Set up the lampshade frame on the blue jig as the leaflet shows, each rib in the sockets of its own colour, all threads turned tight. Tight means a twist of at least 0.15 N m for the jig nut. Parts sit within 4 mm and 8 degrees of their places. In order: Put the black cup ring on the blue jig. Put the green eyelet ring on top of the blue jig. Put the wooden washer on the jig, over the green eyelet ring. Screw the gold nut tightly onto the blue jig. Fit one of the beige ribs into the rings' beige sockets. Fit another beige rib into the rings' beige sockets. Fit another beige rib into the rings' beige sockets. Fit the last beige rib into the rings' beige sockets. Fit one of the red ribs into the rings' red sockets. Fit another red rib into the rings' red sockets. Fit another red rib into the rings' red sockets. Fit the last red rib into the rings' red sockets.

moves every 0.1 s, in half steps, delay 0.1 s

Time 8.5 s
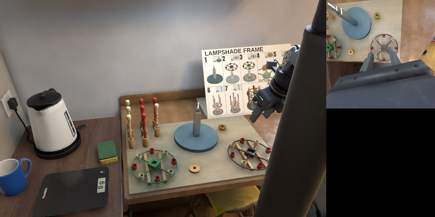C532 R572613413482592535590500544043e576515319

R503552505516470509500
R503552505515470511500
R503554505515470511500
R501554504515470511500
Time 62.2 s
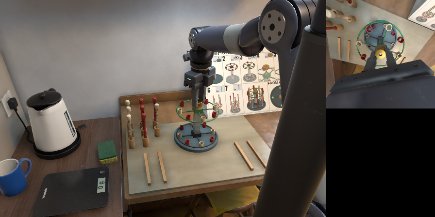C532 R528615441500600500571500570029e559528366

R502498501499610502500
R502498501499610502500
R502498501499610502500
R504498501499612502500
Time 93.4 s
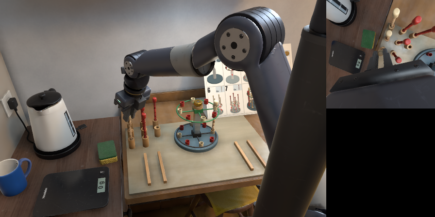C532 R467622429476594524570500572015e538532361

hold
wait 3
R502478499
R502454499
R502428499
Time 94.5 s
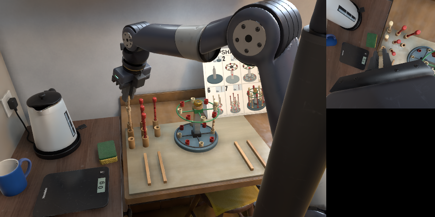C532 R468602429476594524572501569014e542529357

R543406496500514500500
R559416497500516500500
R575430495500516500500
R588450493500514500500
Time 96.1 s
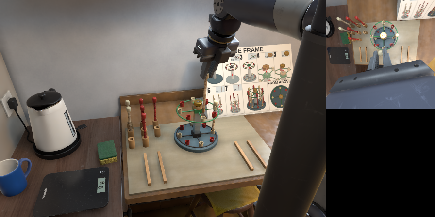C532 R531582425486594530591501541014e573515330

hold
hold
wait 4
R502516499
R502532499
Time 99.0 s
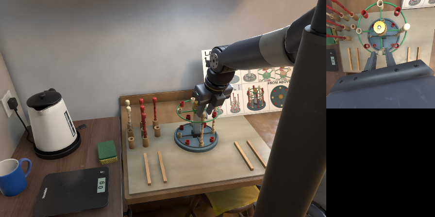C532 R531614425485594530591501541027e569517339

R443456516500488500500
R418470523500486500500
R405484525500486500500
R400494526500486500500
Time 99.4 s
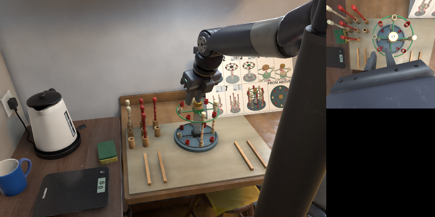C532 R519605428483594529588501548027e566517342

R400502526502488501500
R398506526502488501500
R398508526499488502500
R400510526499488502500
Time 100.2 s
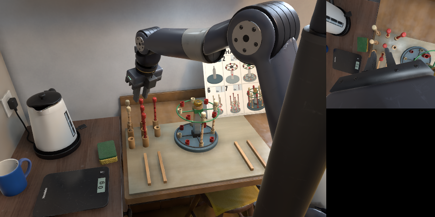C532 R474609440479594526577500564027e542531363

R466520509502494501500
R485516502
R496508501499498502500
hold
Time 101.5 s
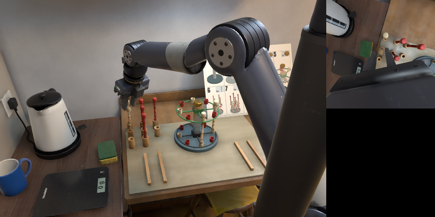C532 R465619442477594525573500568027e535538368

R502510499
R502504499
hold
hold
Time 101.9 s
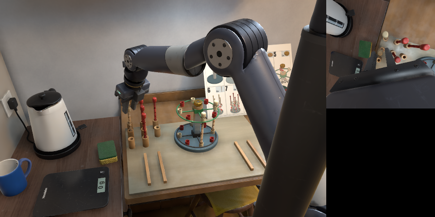C532 R465622442477594525573500568027e535539369

R501498498502500499473
hold
R501498498500500500500
hold
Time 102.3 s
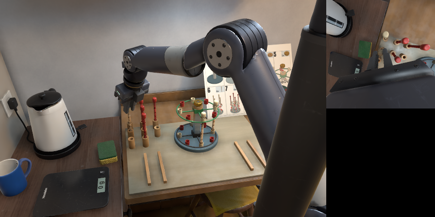C532 R465622442477594526573499568015e534539369

hold
hold
R502474499
R502448499
R502420499500502500500
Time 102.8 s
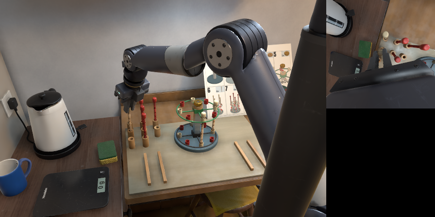C532 R465622442477594525573500568014e535539368

R503402497500506500500
R507390498500510500500
R513390500500512500500
R529396507502514499500
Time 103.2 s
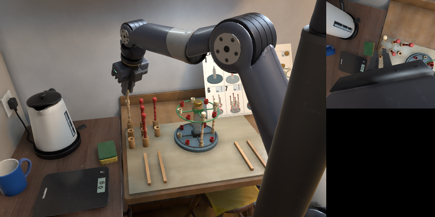C532 R466600442478594526576500565014e537535365

R551404511502516499500
R576428517500516500500
R596458521500514500500
R608480524501514498500
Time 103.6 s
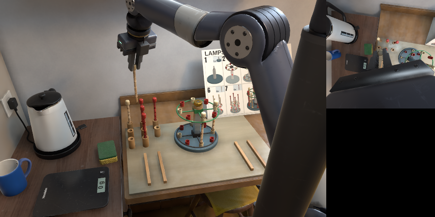C532 R476581445482594529583499556014e542532363

R610490525501514498500
R611498525501514498500
R611500525502514499500
R610502525502514501500
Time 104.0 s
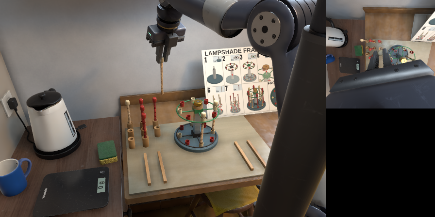C532 R499578451485594531588498547014e553526361

R604506523500514500500
R587512518501512498500
R563516513501510498500
R538516507
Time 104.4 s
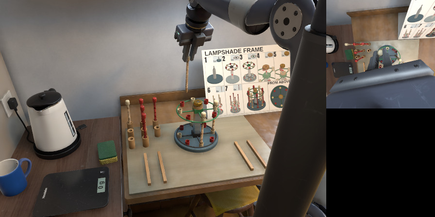C532 R521580457489594533592498538014e561524359

R518512503
R504506499500502500500
hold
hold
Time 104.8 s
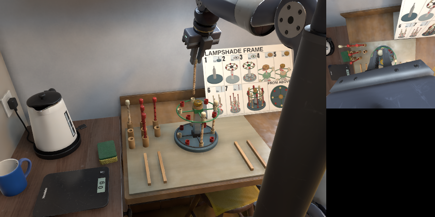C532 R526583458490594533594498535014e563523359

hold
R502498499
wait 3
R501514498
R499530498
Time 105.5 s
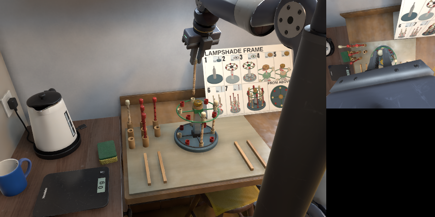C532 R526583458490594533594498535014e563523359

R501540498
R502546499
R502568499
R502588499
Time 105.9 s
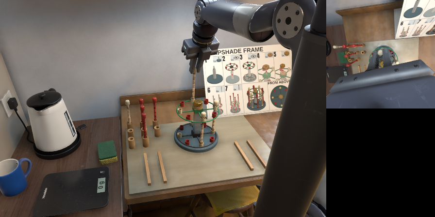C532 R525593458490594533594498535014e562524360

R502590499
R503582497
R503560497
R501542498
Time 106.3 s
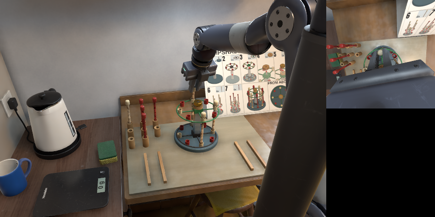C532 R526612458490594533594498535014e561526363

R502526499
R502518499
hold
hold
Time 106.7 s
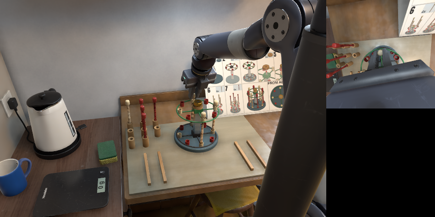C532 R525618457490594533594498535014e560527365

hold
R502500501500500500513
hold
R502498499
hold
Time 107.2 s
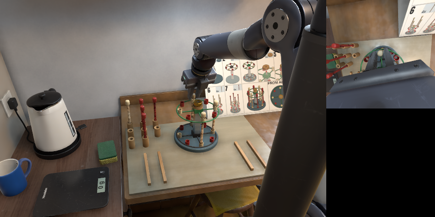C532 R526618458490594533594498535026e560527366

R501484498
R501464498
R486448498504498501500
R459442496506496502500
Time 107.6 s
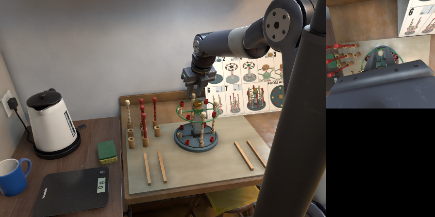C532 R526614458490594533594498535027e561527365

R428452495507496504500
R406472494507496504500
R393488495507496504500
R389500495507496504500
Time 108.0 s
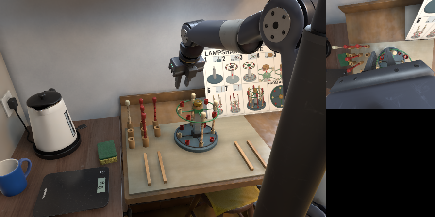C532 R511605457487592537593498538027e557526362

R387506495507496504500
R389510494507496504500
R391514494506496506500
R393518495506496506500
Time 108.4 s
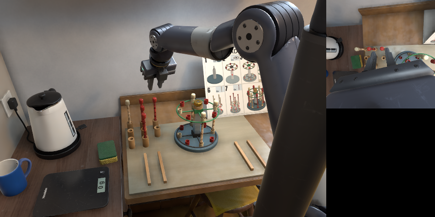C532 R486606456484590541592498540027e546531365

R406524494505496504500
R428526495505496504500
R457524497
R480518498503498503500
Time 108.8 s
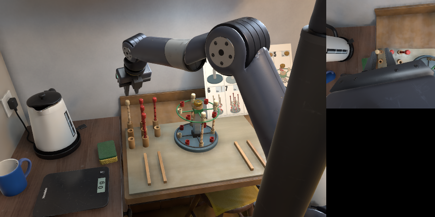C532 R466612455480587544590499543027e535539368

R496510499
R502502499
hold
hold
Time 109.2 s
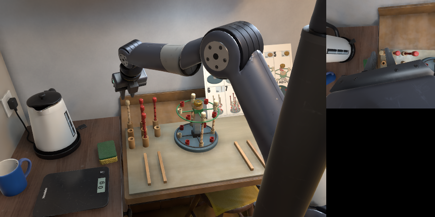C532 R463614455478586545590500543027e533540369

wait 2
R501512498
R501526498
R501530498
R502526499
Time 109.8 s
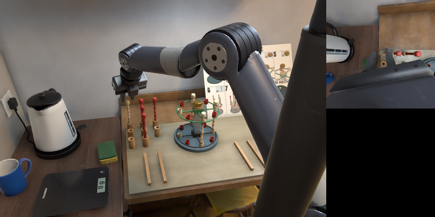C532 R463618455478586545590500543027e532541369

R501518498
R502510499
hold
R502500499
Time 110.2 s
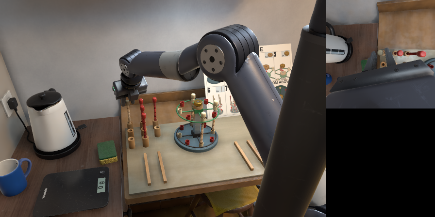C532 R463622455478587545590500543027e532542370

R501498498500500500473
hold
hold
hold
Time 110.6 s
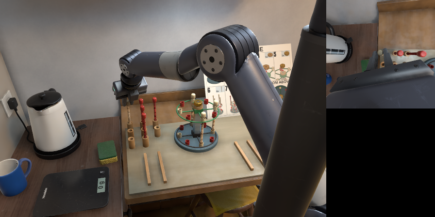C532 R463622455479587545590500543015e532542370

hold
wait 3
R502476499
R502450499
R503422497
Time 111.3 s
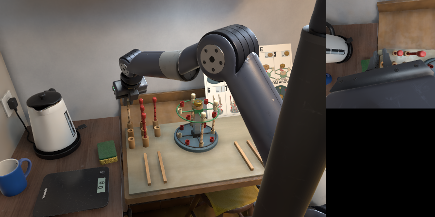C532 R463622455479587545590500543014e532542370

R505404497
R510392495500498500500
R522394490
R543404484500498500500
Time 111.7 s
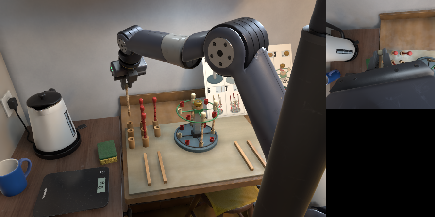C532 R463601454478587545590500544014e535538367

R563416477500496500500
R582442471
R598462467500498500500
R605478465
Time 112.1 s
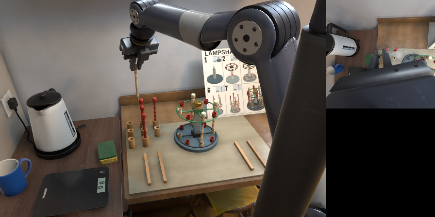C532 R476583450477586545589500546014e546528359

R605484465500498500500
R602490466
R598494467498498499500
R580502472498498499500
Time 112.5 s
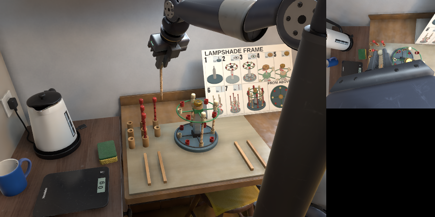C532 R496580444476586545588500547014e560519347

R558510480
R535514490
R516512496
hold
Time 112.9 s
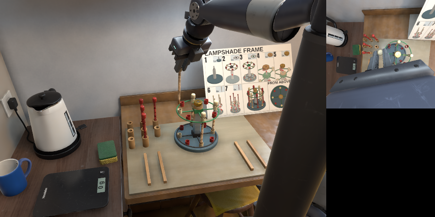C532 R511581439475587544588501548014e567517340

R502502499
hold
R502498499500498500500
hold
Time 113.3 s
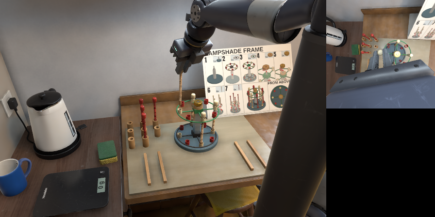C532 R512582439476587544588500548014e567517340

hold
hold
R501514498
R501532496
R501542496
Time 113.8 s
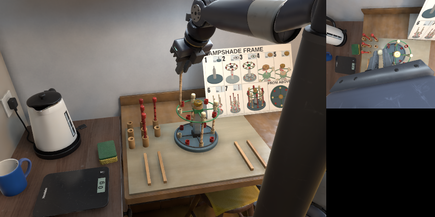C532 R512583439475587543587500549014e567517340

R501546498
R502568501
R502588499
R502592499
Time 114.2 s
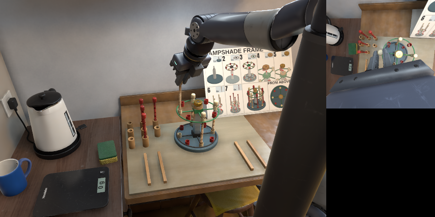C532 R512595439475587543587500549014e566518342

R502580499
R502560499
R502542499
R502526499
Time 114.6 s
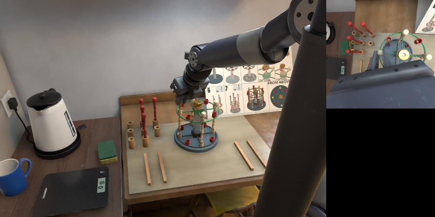C532 R512613438475587543587500549014e563520348

R502516499
R502508499
hold
hold
